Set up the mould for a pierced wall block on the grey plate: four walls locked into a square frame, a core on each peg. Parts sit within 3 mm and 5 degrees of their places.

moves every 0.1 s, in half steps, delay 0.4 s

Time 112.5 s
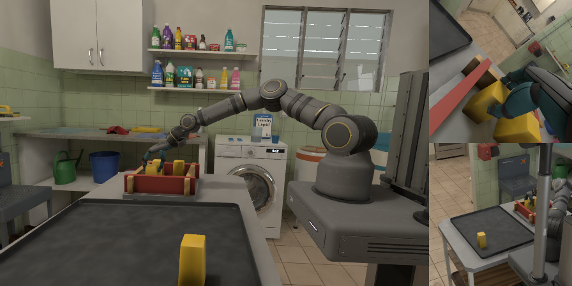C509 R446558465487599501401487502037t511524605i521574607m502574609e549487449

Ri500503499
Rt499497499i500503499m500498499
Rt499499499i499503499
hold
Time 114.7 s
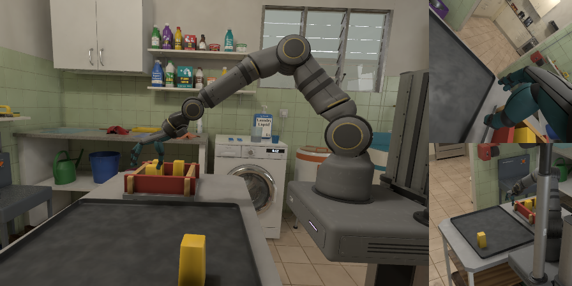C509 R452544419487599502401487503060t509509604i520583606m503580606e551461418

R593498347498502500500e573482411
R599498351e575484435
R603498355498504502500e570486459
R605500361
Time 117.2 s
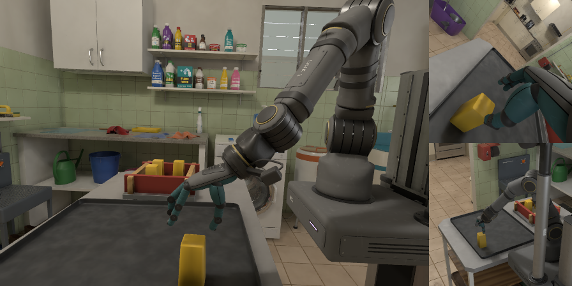C509 R493550348486599501401486506059t509509604i520583606m503580606e574453379

R500554502
R500550502
R500542502
R500528502
hold
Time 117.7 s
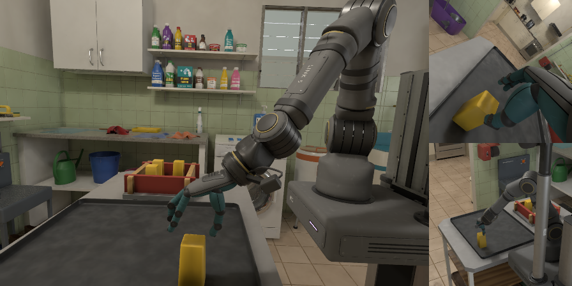C509 R493553348486599501401486506059t509509604i520583606m503580606e573455376

R500506502
hold
hold
hold
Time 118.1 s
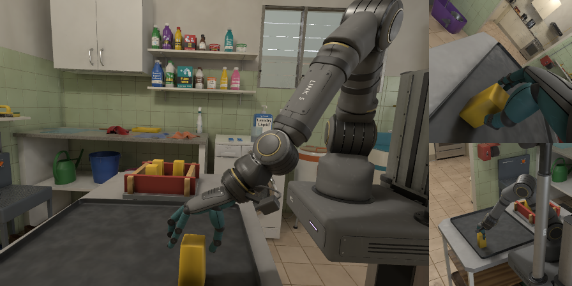C509 R493561348486599501401486506059t509509604i520583606m503580606e571458370

Rt501506500i498503499m500494500
Rt501510500i499502499m500493499
Rt500508501i500492502m499497502
Rt500507501i502492502m499497502
Rt501507500i502492501m499497501
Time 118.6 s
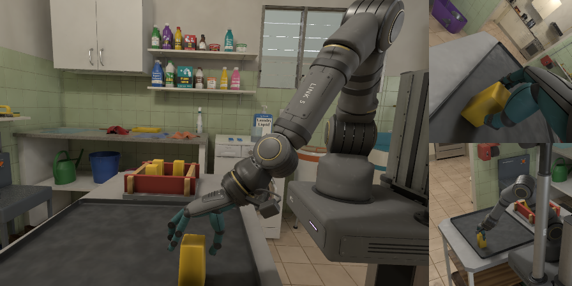C509 R493562348486599501401486506059t509509604i520583606m503580606e571458369

Rt501510499i501492501m500496501
Rt502511499i500492501m500496501
Rt502511498i500492500
Rm500497501
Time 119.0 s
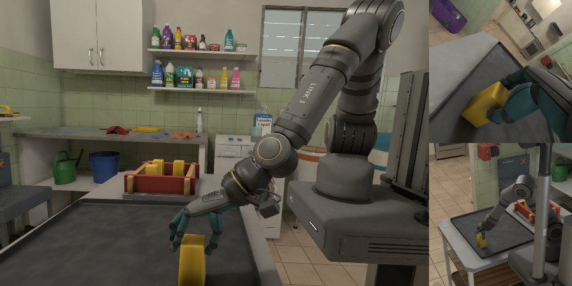C509 R493562348486599501401486506046t509517605i519576608m503575607e571458369

Rt502511498i499493500m500497501
Rm500496501
hold
hold
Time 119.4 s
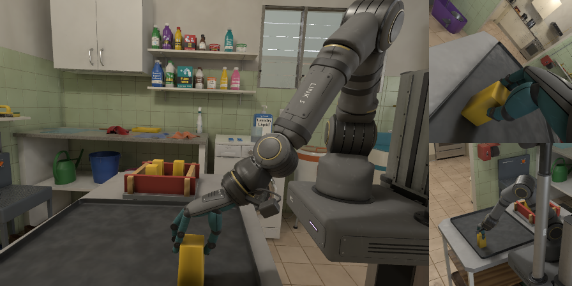C509 R493562348486599501401486506040t510520605i521574608m502571608e571458369

hold
R500486500
R498470500
R498452502
R500436502
R500422502
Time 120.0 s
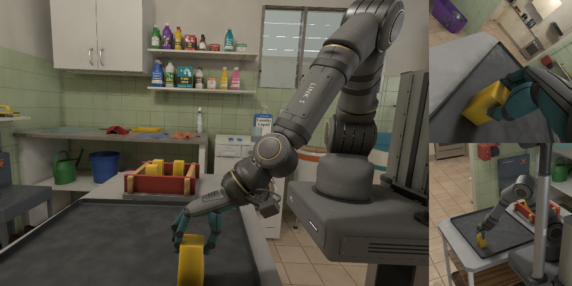C509 R493562348487599501401486506038t510521605i520571608m502571609e571458369

R500410502
R500410504
R500418504
R500442502
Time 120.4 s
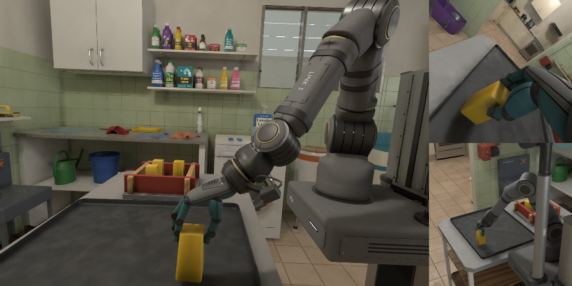C509 R493555348486599501401486507038t510521605i520571608m502571609e572456374

hold
hold
hold
hold
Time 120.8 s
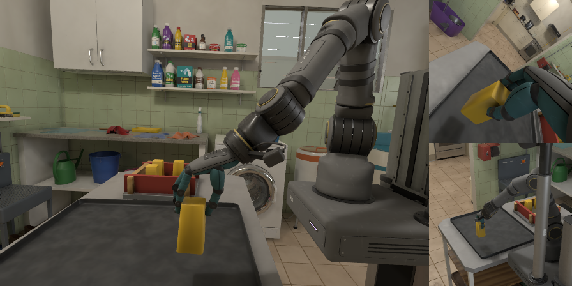C509 R493542348486599501401486506038t511521605i520571608m502571609e576451384

hold
R496480506
R492462516
R478450538
R467450562
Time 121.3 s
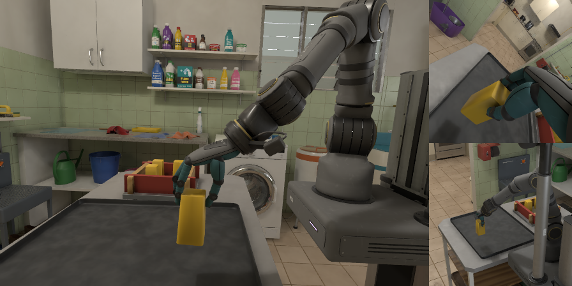C509 R493539348486599501401486506038t511521605i520571608m502571609e577450387

R449460592
R437472615
R427486633502500498500
R421494643
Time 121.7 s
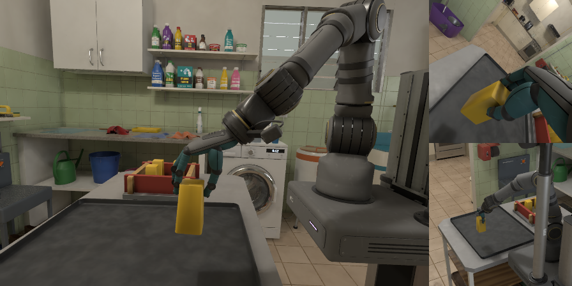C509 R492534351486599501401486506038t511521605i520571608m502571609e577449390

R421496649
R425496655
R433496659502498502500
R441498662
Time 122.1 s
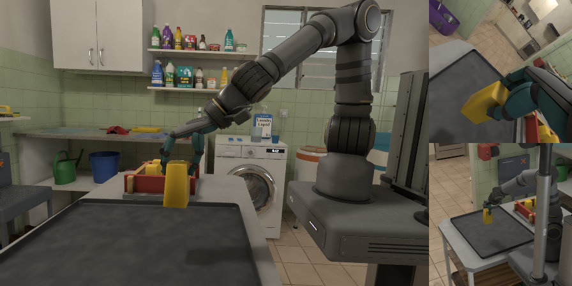C509 R482530368487599501401487506038t511521605i520571608m502571609e578449395

R451498666502498500500
R461498668502498500500
R473496670
R485498672
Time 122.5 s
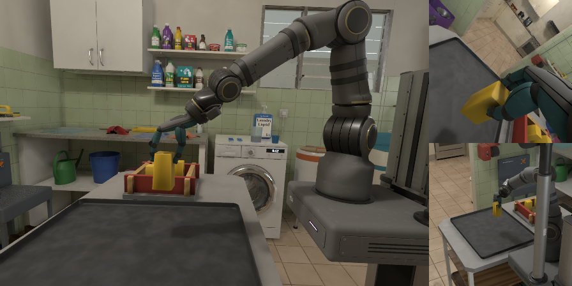C509 R471530391488599502401488506038t511521605i520571608m502571609e573450396

R493496672502498500500
R501498672
R507500672
R511506668
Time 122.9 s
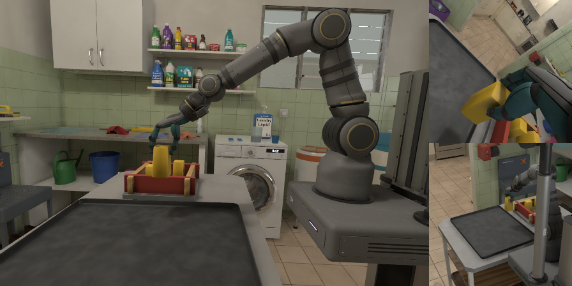C509 R466530413489599503401489505038t511521605i520571608m502571609e566451403

R511520658
R509538638
R507562600e468538558
R504578560502500500500
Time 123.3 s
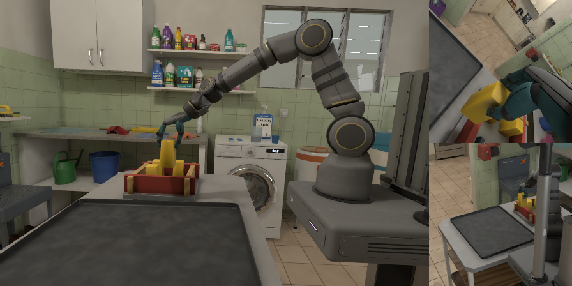C509 R465530439489599503401489504038t511521605i520571608m502571609e562454413

R502580528
R502570510
R502546504
R500524500500500500500
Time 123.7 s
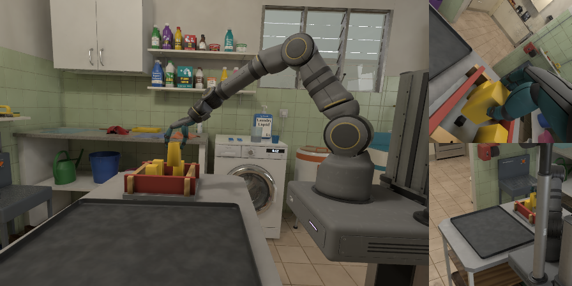C509 R466536463489599503401489504038t511521605i520571608m502571609e558459424

hold
hold
hold
hold
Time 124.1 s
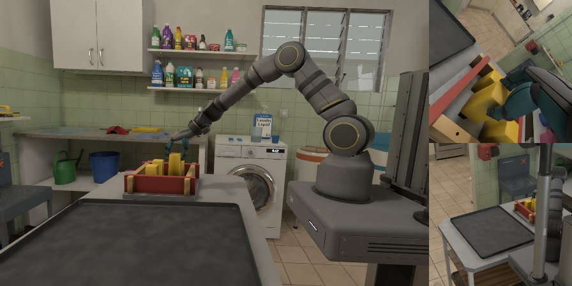C509 R467546465489599504401489504038t511521605i520571608m502571609e555463429

hold
hold
R500498498
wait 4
R502512500
R502524500
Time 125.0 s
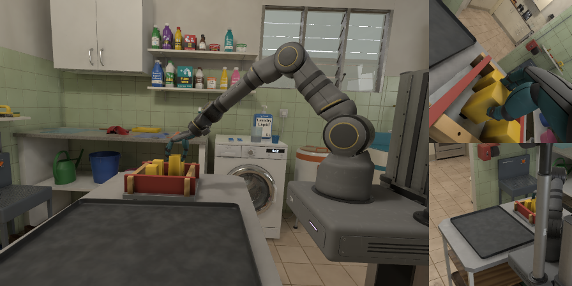C509 R467547465489599504401489504038t511521605i520571608m502571609e555463430

R502530500
R500526500
R500522500
R500522500
R500526498
R500528500
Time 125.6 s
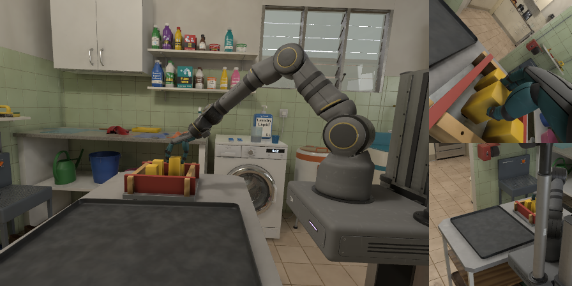C509 R467550464489599504401489503038t511521605i520571608m502571609e555464431

R500526500
R500524500
hold
R500508500
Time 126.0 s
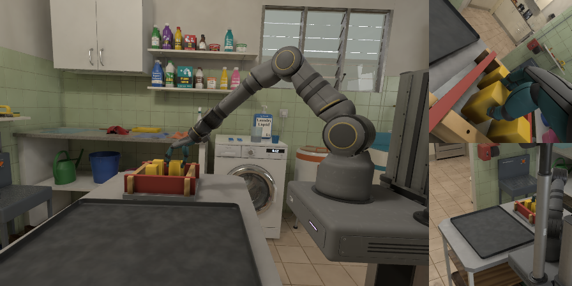C509 R467553464489599504401489504038t511521605i520571608m502571609e554466433

hold
hold
hold
Rt498490500i500505500m500508500
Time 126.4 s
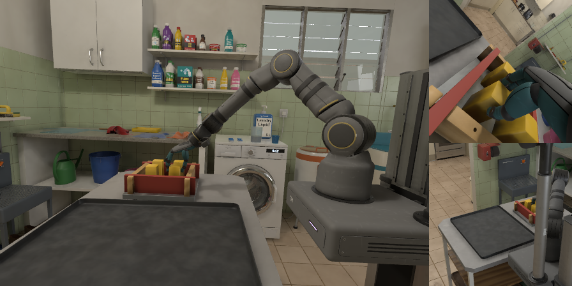C509 R467558464489599504401489504038t511521605i520571608m502571609e554468435

Rt499489500i499508499m500506500
Rt499488500i498507499
Rt499490499m500503499
Rt499493499i499503499m500501499
Rt499497499i501503499
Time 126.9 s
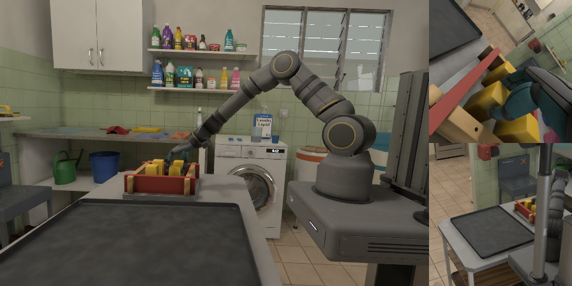C509 R467558464489599504401489504040t510520605i520573608m502572610e554468435

hold
Ri503503499
Ri504503499
R500500500
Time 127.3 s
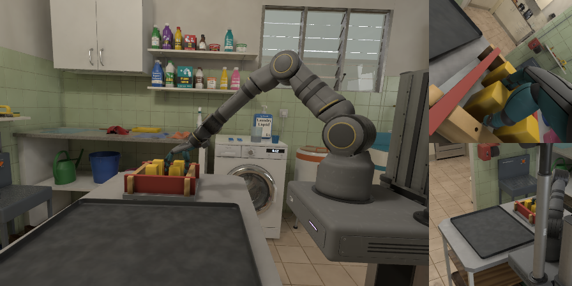C509 R467558464489599504401489504058t509507605i518578607m502578609e554468435

hold
Ri500503499
Ri498504499
Ri497504499
R500496500i497504499
R500478500i497504499
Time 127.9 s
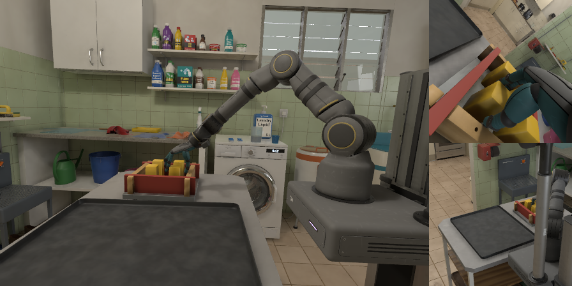C509 R467558464489599504401489504059t508506604i521578607m502578609e554468435

R500452500i500503499
R500422500t500501500i500503499m501501499
R502398500t501502500i500503499m501503498
R512382504t501503500
R526378510i500503499
R554388520i500503499m500501499
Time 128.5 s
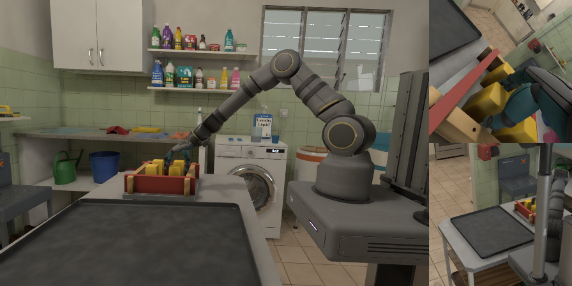C509 R467557464489599504401489504060t508506604i518580607m502578609e554467434

R580404527
R598424533m500500499
R604440537m500499499
R596456533
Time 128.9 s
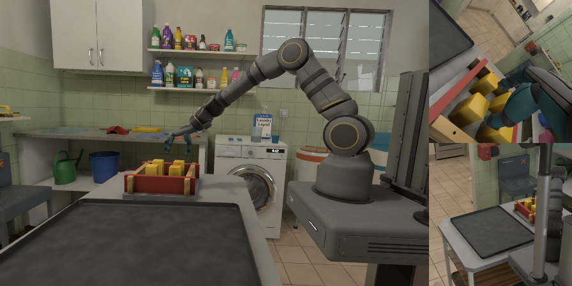C509 R468540465489599504401489503059t509509604i518579607m503580607e558460427

R580468529
R554482520
hold
hold
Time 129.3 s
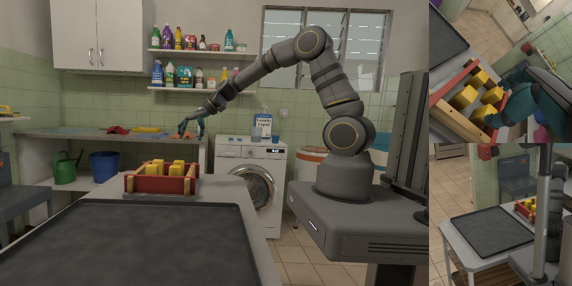C509 R481526469489599504401489504058t509509604i518579607m503580606e567454421

hold
hold
hold
hold
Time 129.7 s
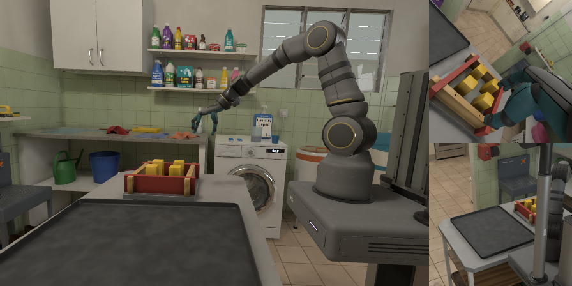C509 R492522473489599504401489504057t509509604i518579607m503579605e572452419

hold
hold
R500498500
hold
